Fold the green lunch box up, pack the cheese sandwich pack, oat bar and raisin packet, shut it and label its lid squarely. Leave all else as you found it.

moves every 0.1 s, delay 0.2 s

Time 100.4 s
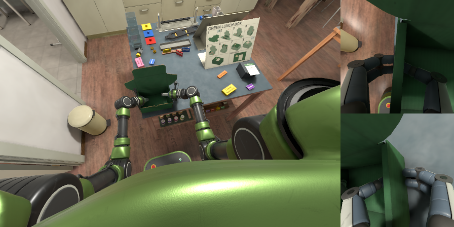C566 R497696378459579545591536519022t500481629i512518629m488522629e549650271 L445699367488585551598502521003t500510626i512489629m488489628e442650249

hold
R500499500501500497500
R500500499503500488500t500513492i500490497m500492498
R500501499504500480500
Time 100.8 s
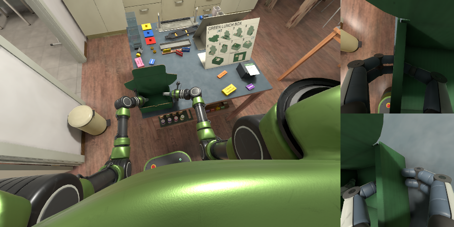C566 R497695378451575544587546519019t500483629i512516630m488522629e549650272 L445699367488585551598502521003t500510626i512489629m488489628e442650249

R501502499505500474500t500513492i500489496m500492498
R501503500506500472500t500514491i500488494m500491497
R502504500506500471500t500513492i500487494
R503504500505500476500t500513492i500486493
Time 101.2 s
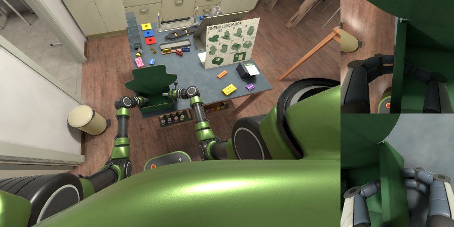C566 R497696378464581546593530520015t500485627i512516630m488519629e548650271 L445699367488585551598502521003t500510626i512489629m488489628e442650249

R503504500503500484500t500513493m500493497
R503504500502499492500i500485492
hold
R503503499m500494497
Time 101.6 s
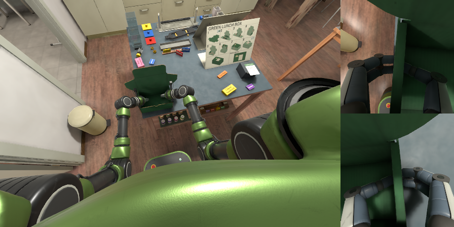C566 R498696378487585551598503520011t500487625i512515631m488516628e548650271 L445699367488585551598501521003t500510626i512489629m488489628e442650249

Rt500513494i500484491
hold
Rt500513493i500484490m500493496
Rt500513493i500482489m500491495
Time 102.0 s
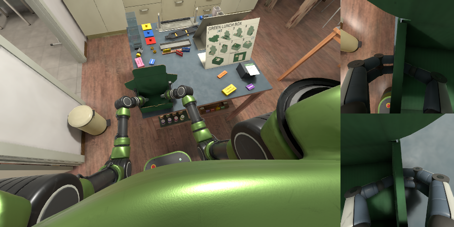C566 R498696378489585552598501520010t500488625i512515631m488515628e547650271 L445699367488585551598501521003t500510626i512489629m488489628e442650249

Rt500512495i500482490m500491496
Rt500512494i500482490
R501501499499500505500i500482489
R500501499497500511500i500481488
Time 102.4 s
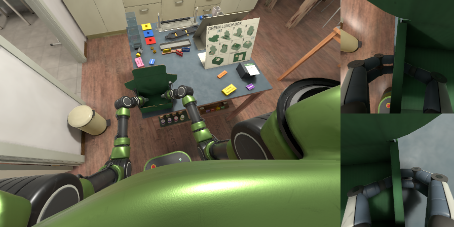C566 R498697378489585552598500521004t500492624i512512630m488513627e547650270 L445699367488585551598502521003t500510626i512489629m488489628e442650249

R500500499496500517500
R499500499495500521500
R499499499495499523500
R498499499495499523500
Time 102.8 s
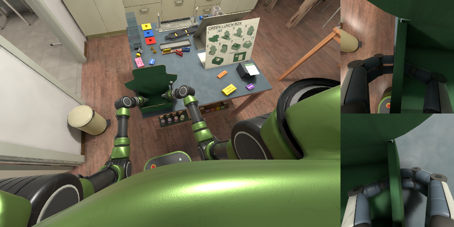C566 R498696378482584551598508520004t500491626i512512630m488513628e548650270 L445699367488585551598502521003t500510626i512489629m488489628e442650249

R498499499495500524500t500514490m500489494
R497498499495500524500
R497498499496500519500
R496498499497500513500
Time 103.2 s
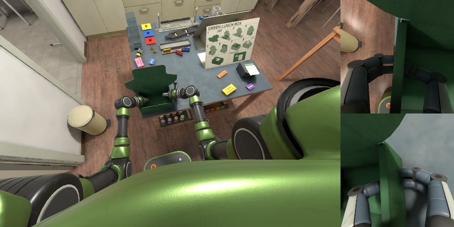C566 R498696378464581547593531520007t500490628i512512631m488516628e548650271 L445699367488585551598502521003t500510626i512489629m488489628e442650249

Rt500517487i500482488m500487495
hold
R497500499500500497500
R497501499502500488500
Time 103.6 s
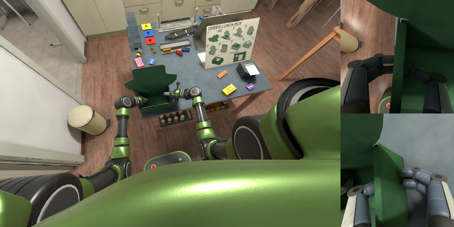C566 R497695378452576544588544519009t500488629i512512630m488517628e549650271 L445699367487585551598502521004t500510626i512489629m488489628e442650249

R498501499504501480500
R498502499505501475500
R499503499505501473500
R500504499505500472500
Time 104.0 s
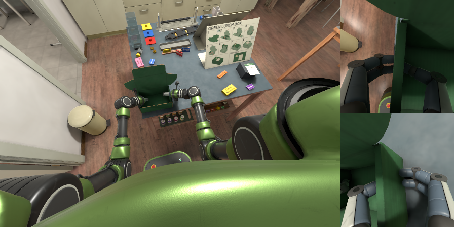C566 R497696378460579546592535520008t500489628i512512630m488516628e548650271 L445699367487585551598502521004t500510626i512489629m488489628e442650249

R500503499504500478500
R500503499503500486500t500515490m500491496
hold
hold
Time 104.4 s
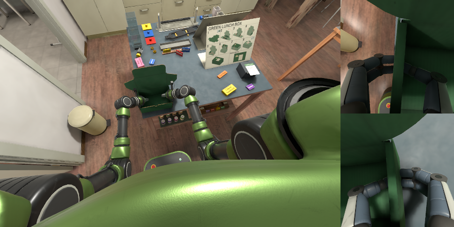C566 R498696378485585551598506520004t500491626i512512630m488513628e548650271 L445699367488585551598502521003t500510626i512489629m488489628e442650249

hold
R501502499500499500500
Rt500513492m500493496
R501505499t500509495i500485491m500496498
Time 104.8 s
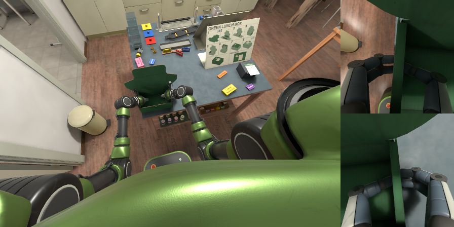C566 R498696378490585552598500519004t500492626i512512630m488513628e547650271 L445699367488585551598502521004t500510626i512489629m488489628e442650249

R501509499t500506498i500488493m500499500
R500513499500499500500t500503500i500490494m500501501
R500517500t500501501i500491495m500502501
R500520500499499499500t500500501i500492496m500503501
R500523500t500501501i500495500
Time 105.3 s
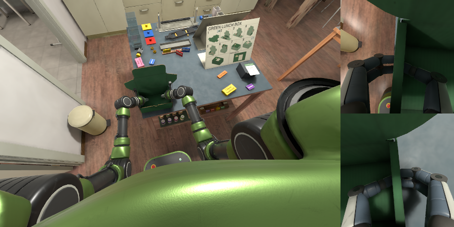C566 R498697379490584553598500520004t500491626i512512629m488513628e547650271 L445699367488585551598502521004t500510626i512489629m488489628e442650250

R500521499
R500519499499499499500t500501500i500496501
Rt500500501
Rm500501500
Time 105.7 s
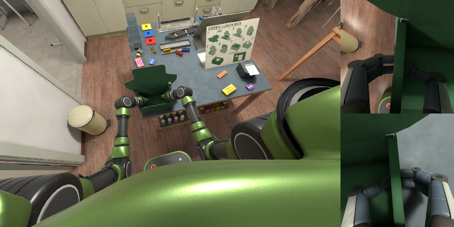C566 R498699379490584553598499520006t500490626i512512629m488516629e547650272 L445699368487585551598502521004t500510626i512489629m488489628e442650250

Ri500496500
hold
hold
R500511499t500506497i500492498m500496499 L501505500
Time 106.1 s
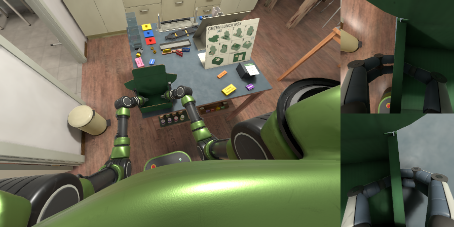C565 R498699379490585551598499520007t500490627i512512629m488516629e547650273 L445699368487585551598502521004t500510626i512489629m488489628e442650250

R501505499t500513491i500487494m500491495 L501502500
R504503506t500516488i500484492m500488494 L505501506
R509503515 L510501514
R514503523t500516488i500483492 L515501523
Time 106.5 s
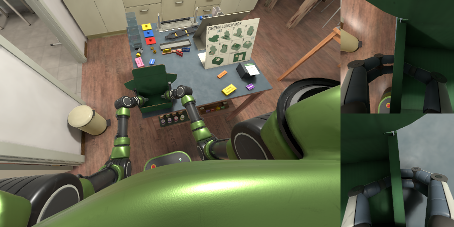C566 R498699379490586551598499521004t500491627i512512629m488513627e547650273 L445699367487585551598502522004t500510626i512489629m488489628e442650250

R517503529502499501500 L518501527
R519503530 L519501529501500500500
R520503532i500483491 L520501529
R520503531 L521501529
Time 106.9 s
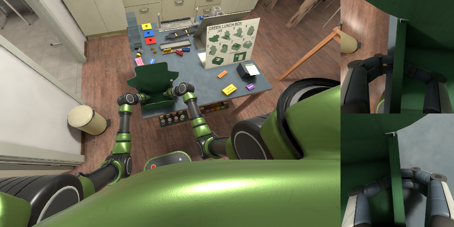C566 R502699385490585551598499521004t500491627i512512630m488512627e547650276 L449699373487585551598502522004t500509626i512489629m488489629e443649254

R520503531501498500500 L521501529
R519503531 L520501529501500500500
R519503531 L520501529
R519503531 L520501529
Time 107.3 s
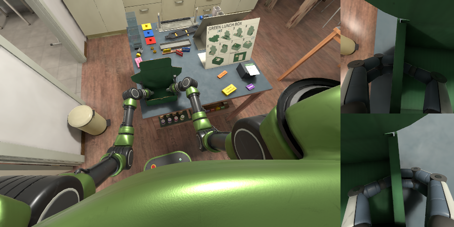C566 R508699394490585551598498521004t500491627i512512630m488512628e546648283 L455699382487585551598502522004t500509626i512489629m488489629e444646263

R519503531 L520501529
R519503532501499501500 L520501529501500499500
R519503532 L520501529
R519503531 L520501529501499500500
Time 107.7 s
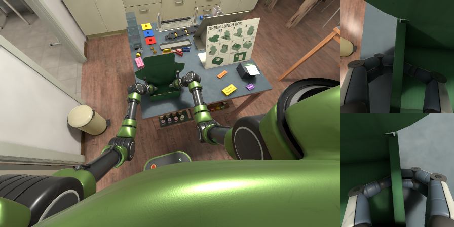C566 R513699403490585551598498522004t500491627i512512630m488512628e546646292 L460699391487585551597502523004t500509626i512489629m488489629e446643272

R519503531501499501500 L520501529
R519503531 L520501529
R520503531501498501500 L521501529
R519503531 L520501529
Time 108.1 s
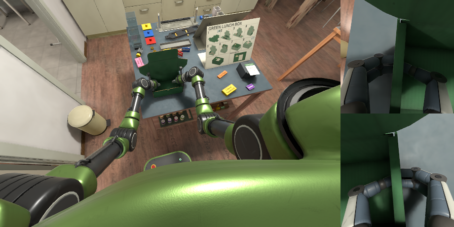C566 R518699413489585551597499523004t500491627i512512630m488512628e547642301 L466699400486585550597502524004t500509626i512489629m488489629e448638281

R519503531 L520501529501500499500
R519503531 L520501529502499499500
R519503531t500514490i500484491m500492496 L520501529504499499500t500486490i500515492m500510494
R515503524t500507496i500492497m500496499 L516501522t500494496i500507497m500505498
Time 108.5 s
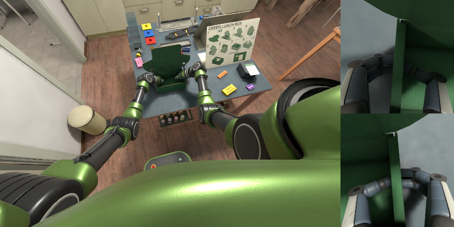C566 R524699422489585551597499524004t500491627i512512630m488512628e549636312 L471699409486585550597502524004t500509626i512489629m488489629e451630292

R510503515t500499500i500500501m500501500 L511501513t500501500i500501500m500501500
R505496505t500498500i500502500m500502500 L506495504501501500500t500502500i500499500m500499500
R503485498501499500500t500497500i500503500m500503500 L503485498500501501500t500503500i500497500m500497500
R503470493t500497500i500504500m500504500 L503473494t500503500i500496500m500497500
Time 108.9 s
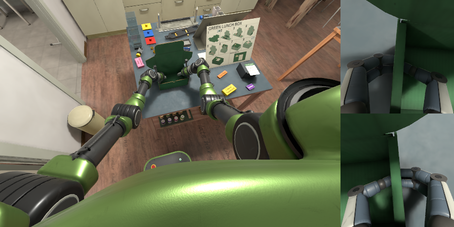C566 R528699429489585551597499524006t500489627i512512630m488513628e551630321 L475698415486585552597501525006t500511627i512488630m488488629e454620302

R504453487t500489501i500510500m500510501 L503460489500500500500t500511501i500490500m500490500
R510443479t500481501i500518500m500518505 L500450482t500519502i500482500m500482502
R518440473t500475513i500524512m500525517 L496444475t500525513i500477512m500476514
R532448469t500483512i500516511m500518513 L484449470t500517512i500485511m500482512
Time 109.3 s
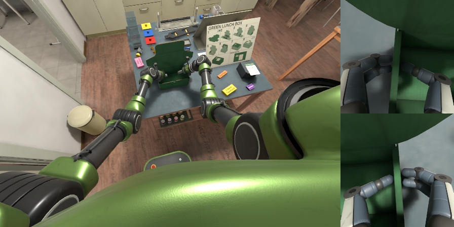C566 R529690426488585551597499525021t500482628i512519630m488520629e551632316 L477691413486585551597501524021t500518628i512481630m488481630e454624297

R546460468t500490509 L469460465t500510509
R545475474t500495503i500503503 L454474463t500505504i500496503m500497502
Rt500497502i500502502 L446483462
R514494492 L441488462
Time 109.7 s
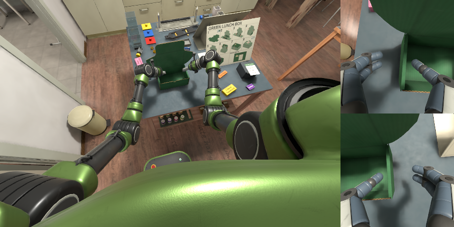C566 R539674418488585552597499525062t500460640i512539641m488541643e554638309 L472676405486585551597501524062t500540640i512462641m488460642e451633287

R504498497500500500500 L440491462
L452494470
L470496481
hold
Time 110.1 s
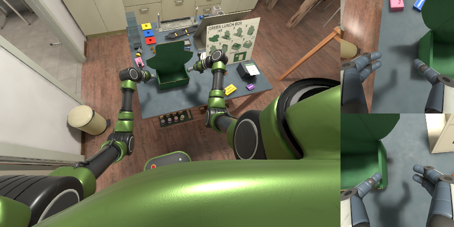C566 R545672415488585551597499525066t500458642i512541643m488541643e557639306 L456672395486585551597501524066t500542642i512459642m488459643e444640276

hold
hold
hold
hold
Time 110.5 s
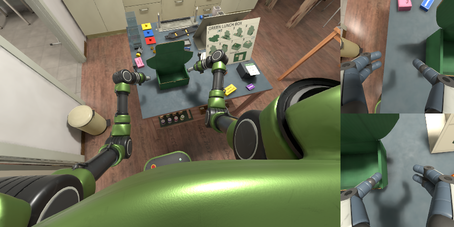C566 R545672415488585551597499525066t500458642i512541643m488541643e557639306 L449672390486585551597501524066t500542642i512459642m488459643e442642272

hold
L500499498
R500498498 L499499498
R500497498
L499499498
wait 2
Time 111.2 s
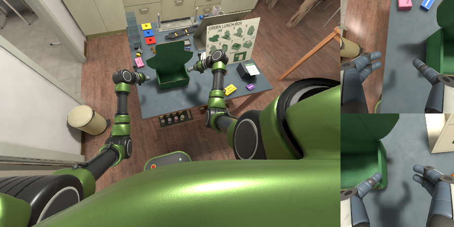C566 R545672415488585551597499525066t500458642i512541643m488541643e557639306 L449672390486585551597501525066t500542642i512459642m488459643e442642272

hold
Rt500497501i500503501m500503501
Rt500488504i500512504m500512504
Rt500477505i500523505m500523505
Rt500474503i500524503m500524503
Rt500483501i500520500m500520500
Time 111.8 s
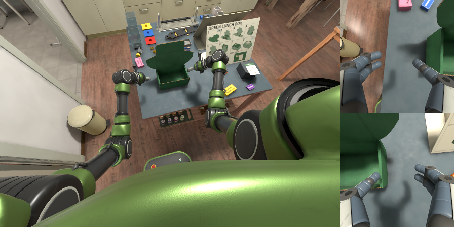C566 R545672415488585551597499525081t500450645i512549646m488549646e557639306 L449671390486585551597501525066t500542642i512459642m488459643e442642272

Rt500489499
Rm500505499
Rt500497499i500502500
Rt500501500i500499500m500499500 L499499498t500498498i500501498m500502498
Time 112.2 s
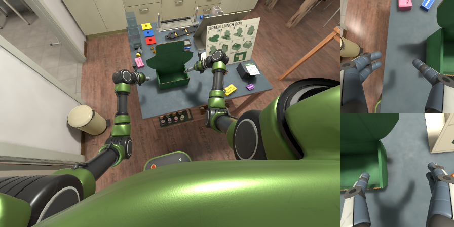C566 R545672415488585551597499525126t500427646i512573647m488573647e557639306 L449671390486585551597501525066t500542642i512459642m488459643e442642272

R505500485497507501500t500510500i500490500m500491500 L489499485t500490488i500510488m500510488
R513500467493516503500t500511500i500488500m500489500 L475499466t500488488i500512488m500512488
R520501450489524505500t500510499i500489499m500490499 L461499448t500494495i500503498m500503498
R524500440487529505500t500510499i500490499m500490499 L454499437t500494498i500503499m500503499
R525501437486530506500t500511500i500489500m500489500 L451499433t500498498i500502498m500502498
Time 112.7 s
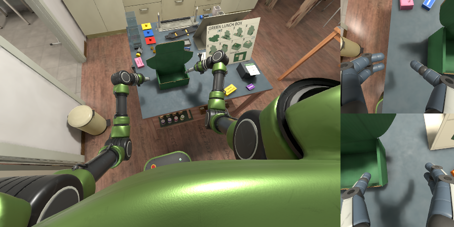C566 R546672411490586550598500519114t500434646i512565647m488565647e557640303 L446671386486585551597501525047t500533633i512469633m488469633e441643269

R526501437485531506500t500512500i500488500m500488500 L452500434t500499497i500502496m500502496
R526502438485531506500t500512500i500489500m500488500 L454500438t500500499i500501498m500501498
R527502438485532505500t500505500i500496500m500496500 L459500444i500501500
R527502437485532505500t500501500i500499500 L467500454i500501500m500501500
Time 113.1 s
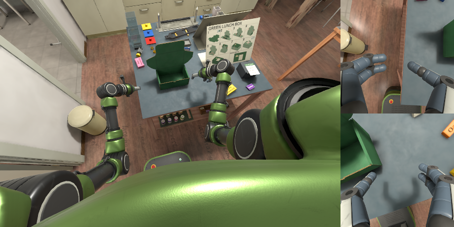C566 R554673393498592539599507488088t500447646i512552647m488552647e556647288 L432671368487585552597501524041t500529630i512471631m488471631e439649253

R527502437485532505500t500505500i500496500m500496500 L475500465
R527502437485531506500t500518498i500486499m500486499 L484500478
R527502437485531506500t500502500i500498500m500497500
R526502441486529505500
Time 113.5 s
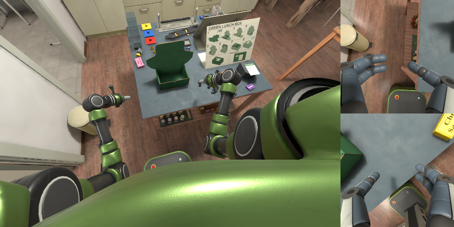C566 R563674374503597523588508454077t500453646i512546647m488547647e554650275 L420671352487585552597501524040t500529630i512472631m488472631e440650242

R523502446487527505500
R519501456490522504500
R514501467492516503500 L500499499
R509500479495510501500
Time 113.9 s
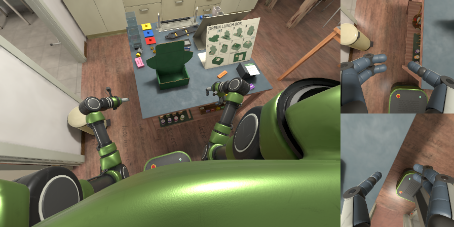C566 R571675355502600508569504428070t500456646i512543647m488543647e551651264 L418672350486585551597501524040t500529630i512472631m488472631e440650241

hold
hold
hold
hold
